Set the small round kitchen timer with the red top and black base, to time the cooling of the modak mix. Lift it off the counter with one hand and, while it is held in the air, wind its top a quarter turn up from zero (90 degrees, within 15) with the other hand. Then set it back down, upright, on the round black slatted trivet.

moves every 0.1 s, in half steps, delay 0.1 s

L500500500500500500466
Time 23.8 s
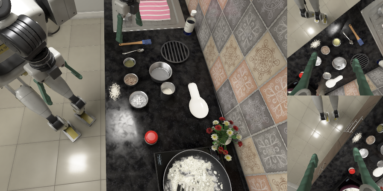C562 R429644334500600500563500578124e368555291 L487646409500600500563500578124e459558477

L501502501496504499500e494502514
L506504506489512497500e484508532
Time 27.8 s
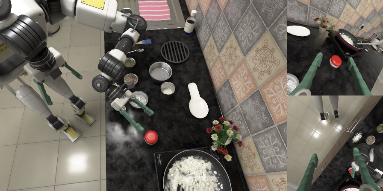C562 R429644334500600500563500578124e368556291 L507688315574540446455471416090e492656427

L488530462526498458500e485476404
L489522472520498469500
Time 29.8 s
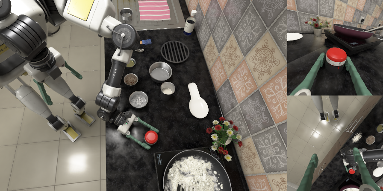C562 R429644334500600500563500578124e368555291 L515710301584526453451500413064e485637391

L499502501501500501460
L500502500501500501490
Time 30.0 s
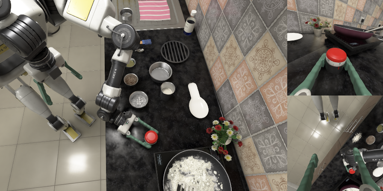C562 R429644334500600500563500578124e368555291 L515710301585525453452500413058e485637390

L500502500500500500490
R500500500500500500463 L500500500500500500490
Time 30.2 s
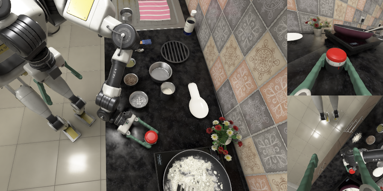C562 R429644334500600500563500578124e368555291 L515710301585526453452500412058e485637391

L500492500
L500482500
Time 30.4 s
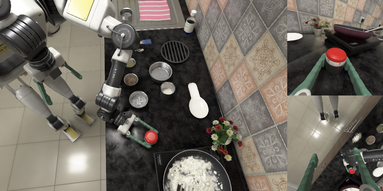C562 R429644334500600500563500578124e368555291 L515710301585526453452500413058e485637391

L500464503501502499500
L498452510506504500500
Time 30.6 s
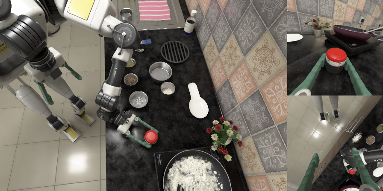C562 R429644334500600500563500578110e368555291 L515708302584526453451500413058e485636392

L495444524517510497500
L494444542528518495500
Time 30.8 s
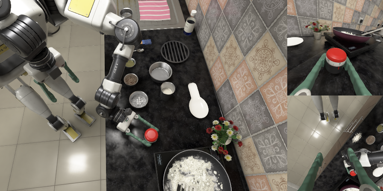C562 R429644334500600500563500578087e368555291 L515702303583528452449503414058e487634395

L493448559538528491500
L492456572547534488500e524392574
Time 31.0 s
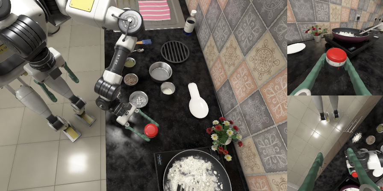C562 R429644334500600500563500578087e368555291 L514697308580532449443515419058e490630401

L489466578548536487500e520398592
R503500500 L489472575546536487500e511404595
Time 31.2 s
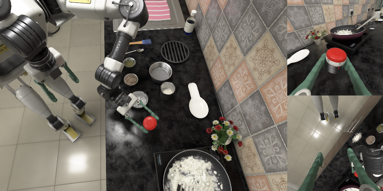C562 R429644334500600500563500578087e368555291 L513692316575537445434531432058e493618408

R513504499503502497500 L490476565540536489500e507420599
R527508496507506496500 L492480558534532489500e505456606
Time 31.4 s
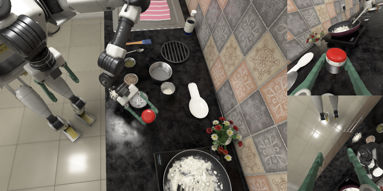C562 R430644334500600500563500578087e368555291 L512689324569542441428545447058e495608418

R550514491511510492500 L492482549527528491500e505486606
R571522487517512489500 L494484542523526492500e504502599
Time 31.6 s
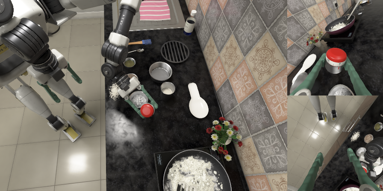C562 R433645333502600504565496576087e369557290 L511687330564547439425553461058e495603429

R592528483524516485500 L495486532519522493500e501510582
R606530481527520482500 L497490523513516493500e497516564
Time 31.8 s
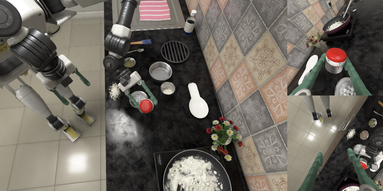C562 R442647332507599510568488572087e371561287 L510686334560550437423558473058e496602440

R612532478530520482500 L498494513507508496500e501516535
R615532481531520484500 Le501510513
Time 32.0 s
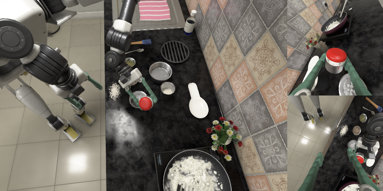C562 R453650330514597520573476565087e375567282 L510685336558551436423560479058e496604447

R616532479533522482500
R615532481533522482500
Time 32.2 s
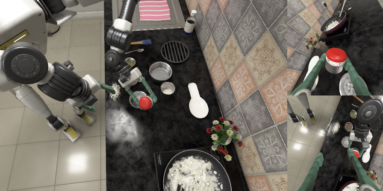C562 R466654328521593530576465556087e378575278 L510685336558552436423561479058e496605449

R611534482533520485500e527570482
R606534489531518486500e526558495
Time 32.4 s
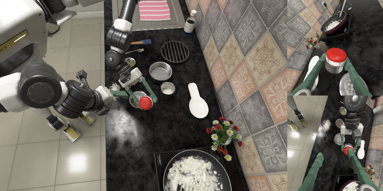C562 R478658325528588539577455545087e381584275 L510685336558552437423560479058e496605448

R593534499530516488500e525554503
R576536510526512489500e524556502
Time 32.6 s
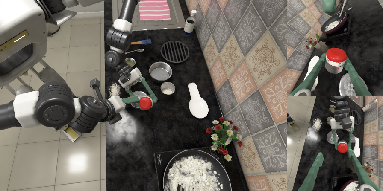C562 R489661324534582547578448534087e385590275 L510685336558552437423560479058e496605448

R555534517520510492500e521558499
R536530520516506493500e516550496
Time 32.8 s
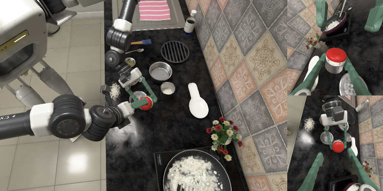C562 R496665325538576552578443527087e388596276 L510685336558551437423560479058e496605448

R521524519509504494500
R511516514504504496500
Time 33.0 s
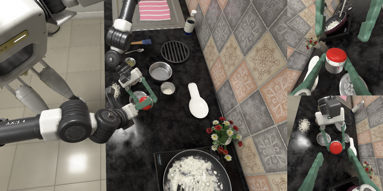C562 R499669327540573555577441522087e390601276 L510685336558552437423560479058e496605448

hold
R501502501
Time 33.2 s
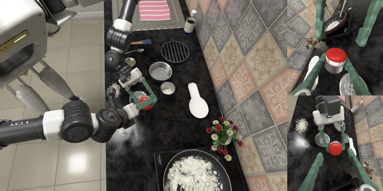C562 R500670329542572555577439521087e390603276 L510685336558552437423560479058e496605448

hold
hold
hold
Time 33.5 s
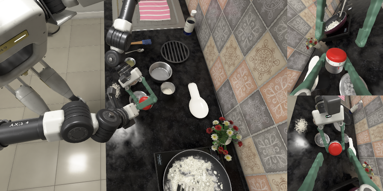C562 R501670329542572555577439520087e390604276 L510685336558552437423560479058e496605448

Re501508499
Re504518499
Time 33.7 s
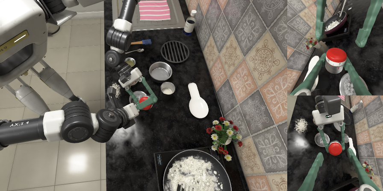C562 R501670329542572555577439521087e390604276 L510685336558552437423560479058e496605448

Re506524500
hold
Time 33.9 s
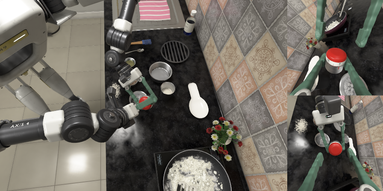C562 R501670329542572555577439520087e391606275 L510684336558551437423561479058e496605448

R500504503e507518502
R507508510
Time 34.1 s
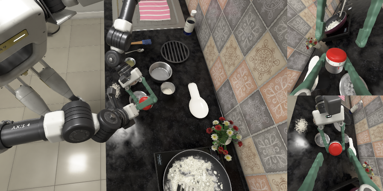C562 R501670329542572555577439520087e391608275 L510685336558552437423561479058e496605448

R512520519
R518526527
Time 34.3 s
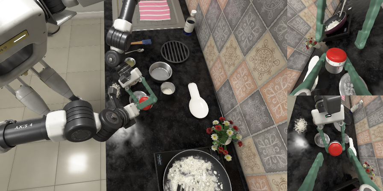C562 R501672330542572555577439520087e392610276 L510685336558552437423560479058e496606448

R519532529
R514522517
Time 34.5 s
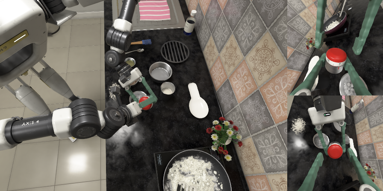C562 R503675333542572555577439521087e394611279 L510685336558552437423560479058e496605448

R504508504500500500500e508514509
Re507518504
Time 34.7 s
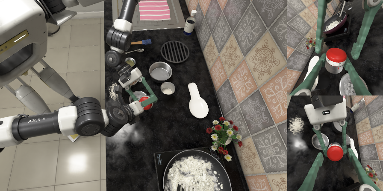C562 R505677334542572555577439521087e395613282 L510685336558552437423560479058e496605448

R500504503500500500490
R504508507
